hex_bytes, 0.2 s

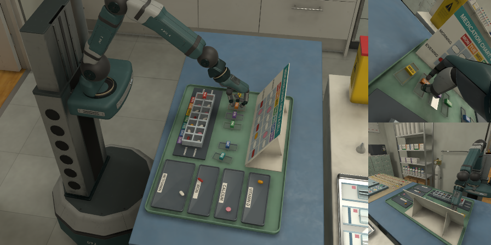R 158 1249 1356, -1 100 -4, 97 0 -23, 6, tips 15 31 125, 15 63 125, 7 43 74. Base. Camera 1275, -2 70 71, 100 3 0

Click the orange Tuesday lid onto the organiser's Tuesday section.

800800800800800800FF88008298028007D5802800800800800800800
